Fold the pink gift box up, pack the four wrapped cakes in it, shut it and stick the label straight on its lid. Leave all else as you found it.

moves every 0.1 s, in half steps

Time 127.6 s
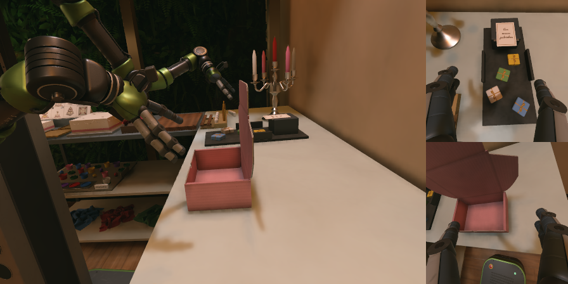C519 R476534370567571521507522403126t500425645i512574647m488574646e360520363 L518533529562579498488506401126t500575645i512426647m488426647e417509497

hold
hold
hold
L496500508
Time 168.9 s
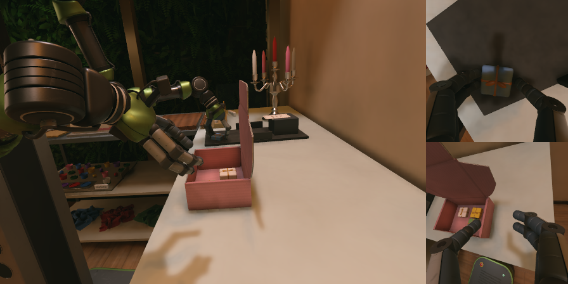C519 R485538351565570530519523405054t500464645i512535646m488535646e377519356 L499576506505598522583508445056t500539645i512466646m488466646e400518477

Lt500495500i500505500m500505500
Lt500495500i500505500m500505500
Lt500495500i500505500m500505500
Li500505500m500505500
Lt500498500i500501500m500501500
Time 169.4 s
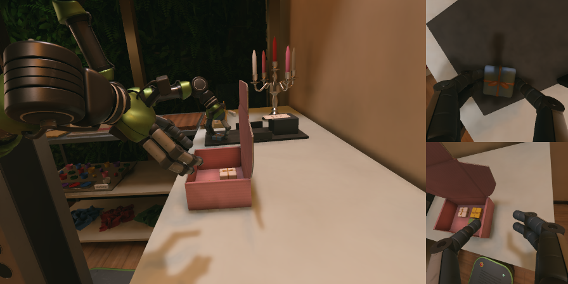C519 R485538351564570530519523405054t500464645i512535646m488535646e376519356 L499576506505598522583508445048t500536645i512471646m488471646e400518477

Lt500494499i500502499m500503499
Li500502499
Lt500493499i500503499
hold
Lm500503500
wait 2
L496484501
L496466501
L498442501
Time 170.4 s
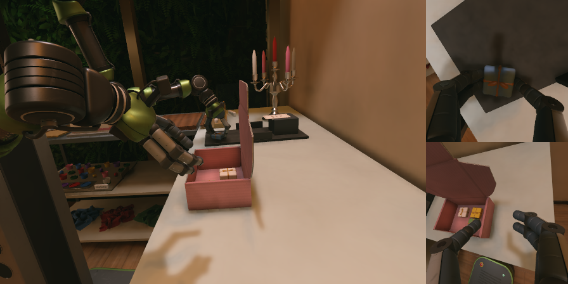C519 R485538351564570530519523405054t500464645i512535646m488535646e376519356 L499573506505598522583508445048t500535645i512470646m488470647e399518477

L497426497i500504500m500505499
L493414485500506500500
L485408463500514500500
L471410423500528500500
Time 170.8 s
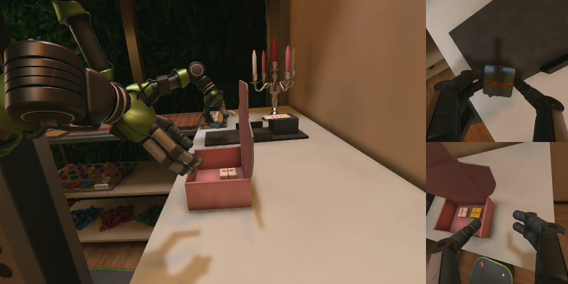C519 R485538351564570530519523405054t500464645i512535646m488535646e376519356 L498559503506597522580508441048t500535645i512470647m488471647e399518477

L457420385500542500500
L445442364501550502500
L436466356501556502500
L431484352500558500500
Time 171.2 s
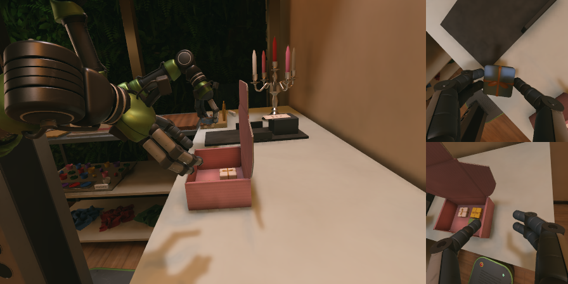C519 R485538351565570530519523405054t500464645i512535646m488535647e376519356 L489550481512597520560509421048t500535645i512471647m488471647e392520473

L428492349498560501500
L434496350498560501500
L442498351498558501500
L465500356498550501500
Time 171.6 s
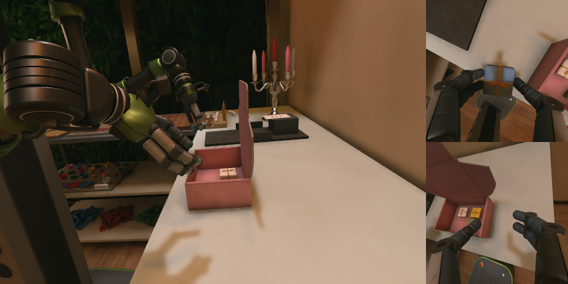C519 R485538351565570530519523405054t500464645i512535646m488535646e377519356 L479549456518597516531510405048t500535645i512471647m488471647e383520471

L488502360497542500500
L511506362497536500500
L526512362497532500500
L533518364498526501500
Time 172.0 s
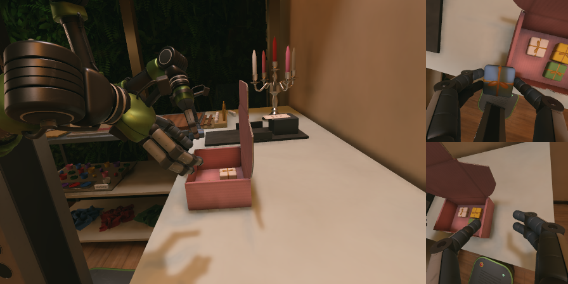C519 R485538351564570530519523405054t500464645i512535646m488535646e377519356 L481550433520597511511509401048t500535645i512471647m488471647e388520469

L536520370498522501500
L532520388497518500500
L527516410497514500500
L517510445
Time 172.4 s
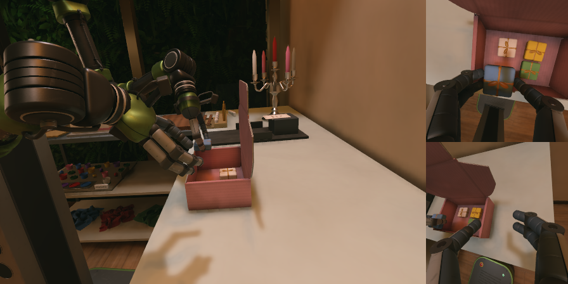C519 R485538350564570530519523405054t500464645i512535646m488535646e376519356 L487554414521597509500509400048t500535645i512471647m488471647e398518463

hold
hold
hold
hold
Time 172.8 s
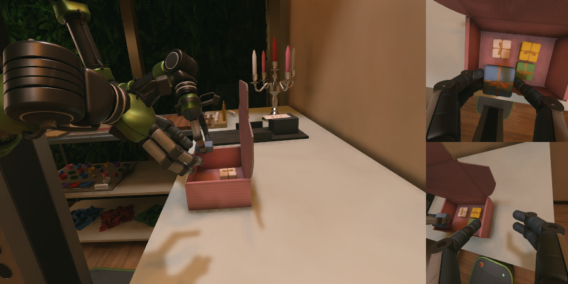C519 R485538351565570530519523405054t500464645i512535646m488535646e376519356 L488554412521597508500509400048t500535645i512471647m488471647e400518462

L501520502
L503544500
L506568501
L506576501
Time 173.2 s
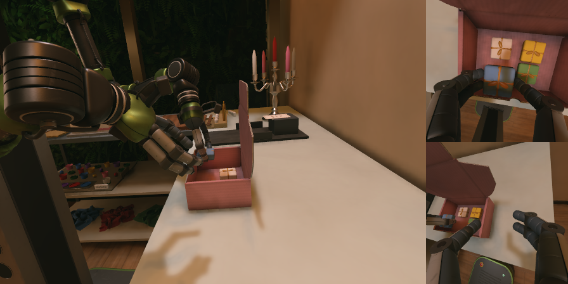C519 R485538350564570530519523405054t500464645i512535646m488535646e376519356 L488562412521597508500509400048t500535645i512471647m488471647e400518462

L504574502
L503566500
L501556502
L501548502
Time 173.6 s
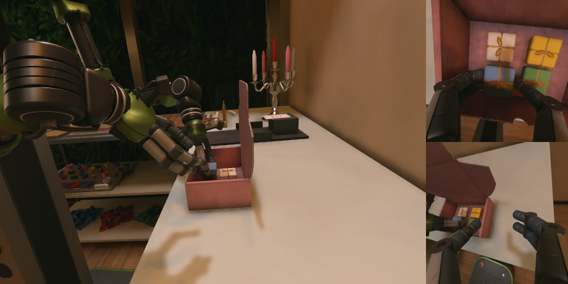C519 R485538351565570530519523405054t500464645i512535646m488535646e376519356 L489573412521598508500508400048t500535645i512471647m488471647e400518462

L501538502
L501528502t500496500m500503499
L498516501t500499500i500501500m500501500
Lt500501500i500499500m500499500
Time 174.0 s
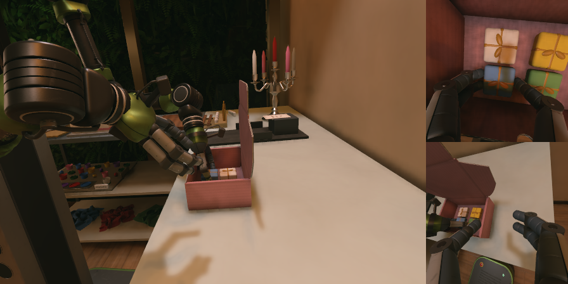C519 R485538351564570530519523405054t500464645i512535646m488535647e376519356 L490578412521597508500508400048t500536645i512470647m488470647e400518462

Lt500502500i500498500m500498500
Lt500503500i500496500m500496500
Lt500504500i500495500m500495500
Lt500505500i500493500m500493500
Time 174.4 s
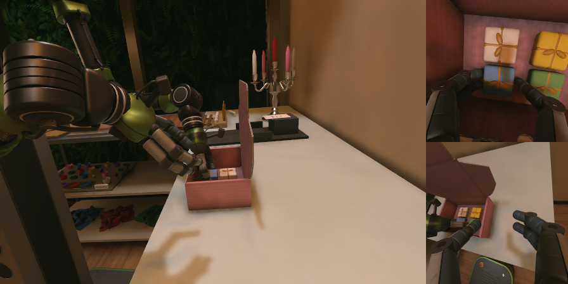C519 R485538351565570530519523405054t500464645i512535646m488535646e376519356 L489578412521597508500508400056t500539645i512466647m488466647e400518462

hold
Lt500502500
hold
hold
Lt500498500
hold
Lt500498500
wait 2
R506484501493490485500t500502500i500498500m500498500 L500486500
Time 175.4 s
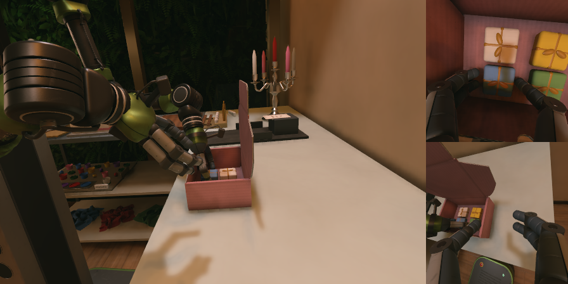C519 R485538351565570530519523405054t500464645i512535646m488535646e376519356 L489578412521597508500508400061t500540645i512462647m488462647e400518462

R516470497485478469500t500507499i500495499m500495499 L500472500i500499500m500499500
R527452496477462447500t500503500i500497500m500497500 L498452501
R539442497470452432500t500509498i500493499m500493499 L496436501t500501500i500498500m500498500
R548436499466446424500t500498501i500500501m500501501 L493414501
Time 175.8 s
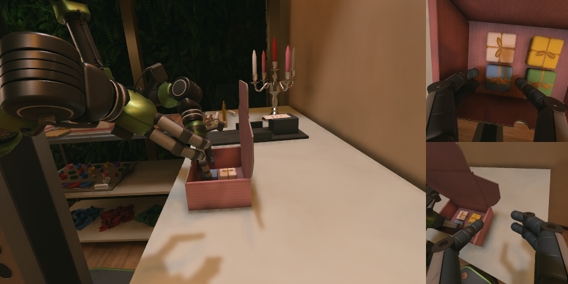C519 R489531350575556535539505408045t500469645i512531646m488531646e380519354 L489572412521597508500508400062t500540645i512461647m488461647e400518462

R553438505464444421500 L488400502i500499500m500499500
R562442519465444420500i500503501 L488406507500500497500
R572446537465442420500 L490428519498500491500t500499500
R581450558465442420500 L500458562490504472500t500494500i500504500m500504500
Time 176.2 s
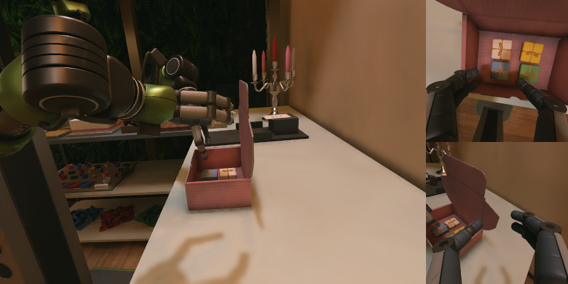C519 R500521353580528552560465428049t500466646i512532647m488532647e390516349 L488557413523597508500508400063t500541645i512460647m488460647e399518463

R585454572464444421500 L511480608481508451500t500497500i500503500m500503500
R579460577469450430500 L516492637476510439500t500494499i500505499m500505499
R565466573474460443500 L519498637479508440500t500484497i500513498m500513498
R541478549485474463500 L518506604486504457500t500496500i500503500m500503500
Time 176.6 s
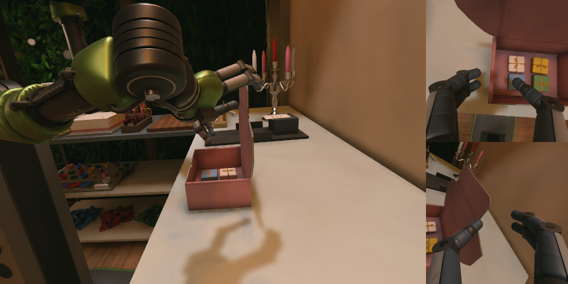C519 R513514365569508572555429455049t500466646i512532647m488533647e404511347 L491554431550587495495497400049t500533644i512466646m488466646e381520471

R519490526492488481500 L516516564494502477500t500504501i500499501m500498501
L514524530i500495501m500495501
L510530512
R499498498 L505524506
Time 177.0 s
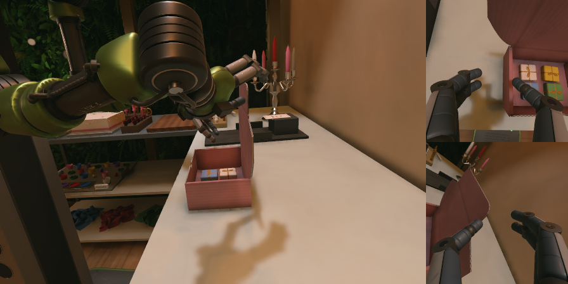C519 R516513368566505575551423461049t500466646i512532647m488533647e407509347 L494557439558581492494494400053t500536645i512466647m488465647e377520471

L501512504
hold
hold
hold
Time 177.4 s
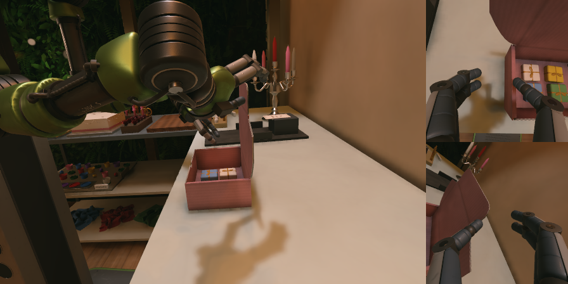C519 R516513368566505575551423461049t500466646i512532647m488533647e407509347 L494559440558581492494495400054t500536645i512465647m488465647e377520471

hold
hold
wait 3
R497502521 L498504501
R497506541 L498510501
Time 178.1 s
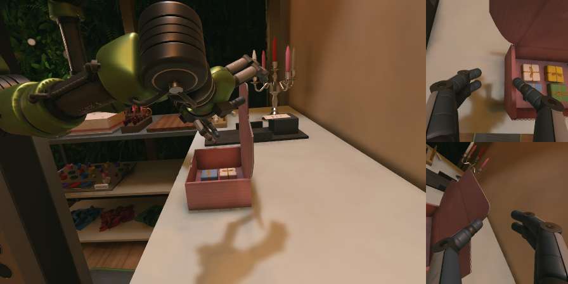C519 R516513369566505575551423461049t500466646i512532647m488533647e407509347 L494559440558581492494495400054t500536645i512465647m488465647e377520471

R498514561 L500516500
R499518568 L500520500
R499520568496500495500 L500520500
R501522561492500491500 L498518501
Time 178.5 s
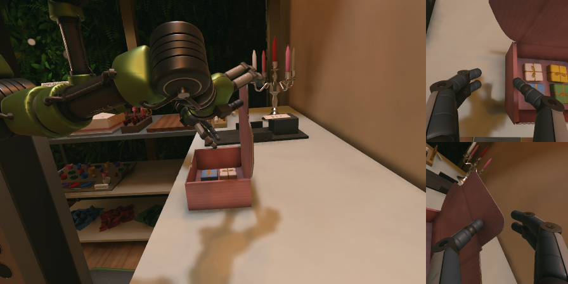C519 R516516380566505575550423461049t500466646i512532647m488533647e405511351 L495562440558581492494494400054t500536645i512465647m488465647e377520471

R501522551486498483500 L498514501
R502524540478498477500
R495518522467498463500
R484516506457496450500 Lt500499501
